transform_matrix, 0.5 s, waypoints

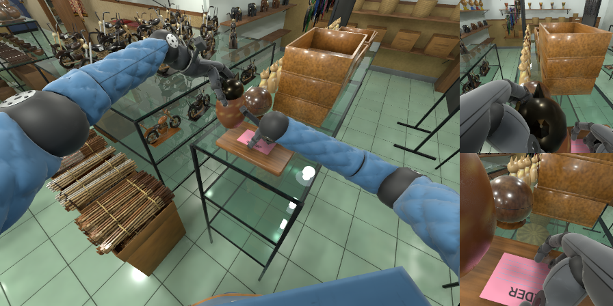R 577 -196 1109, 31 29 -90, 61 -79 -4, 41, tips 20 8 116, 27 86 116, 6 45 63, -14 43 56. L 638 -102 1268, -29 -49 -82, -86 51 0, 78, tips 17 0 124, 28 -95 125, 6 -94 125, -16 -89 121. Camera 101 -14 1562, 69 -11 -72, -16 -99 0
right matrix: 0.727 0.611 0.313 0.577 0.539 -0.790 0.292 -0.196 0.425 -0.044 -0.904 1.109; gripper: 0.041; thumb: 0.020 0.008 0.116; index: 0.027 0.086 0.116; middle: 0.006 0.045 0.063; ring: -0.014 0.043 0.056
left matrix: -0.417 -0.860 -0.293 0.638 -0.704 0.510 -0.494 -0.102 0.574 0.000 -0.819 1.268; gripper: 0.078; thumb: 0.017 0.000 0.124; index: 0.028 -0.095 0.125; middle: 0.006 -0.094 0.125; ring: -0.016 -0.089 0.121

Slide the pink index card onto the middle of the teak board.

right matrix: 0.742 0.591 0.318 0.570 0.520 -0.806 0.284 -0.205 0.424 -0.046 -0.905 1.133; gripper: 0.048; thumb: 0.018 0.003 0.123; index: 0.027 0.091 0.125; middle: 0.006 0.044 0.068; ring: -0.014 0.042 0.060
left matrix: -0.411 -0.865 -0.288 0.638 -0.707 0.502 -0.498 -0.102 0.575 -0.001 -0.818 1.270; gripper: 0.063; thumb: 0.020 -0.032 0.123; index: 0.026 -0.074 0.125; middle: 0.006 -0.084 0.125; ring: -0.017 -0.086 0.121
